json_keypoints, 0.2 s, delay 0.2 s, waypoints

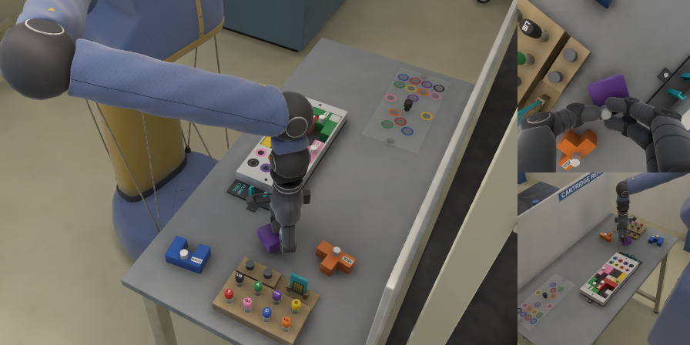R 773 -300 901, -3 3 -100, -72 69 4, 4, tips 0 -15 157, 15 11 159, -15 12 160. Base. Camera 1201 -902 1916, -43 52 -74, 76 65 1
{"arm": {"points": [776.4, -302.9, 1021.3, 781.8, -308.2, 900.9, 764.3, -291.5, 901.8], "thumb": [0.0, -15.2, 157.3], "index": [15.2, 11.3, 159.3], "middle": [-15.2, 11.6, 159.7]}, "base": [0.0, 0.0, 0.000]}

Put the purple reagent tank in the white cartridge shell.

{"arm": {"points": [765.6, -287.3, 1078.9, 769.2, -291.3, 958.6, 754.8, -277.4, 959.4], "thumb": [0.0, -9.2, 154.3], "index": [15.2, 5.4, 156.1], "middle": [-15.2, 4.6, 156.6]}, "base": [-0.1, 0.3, 0.000]}
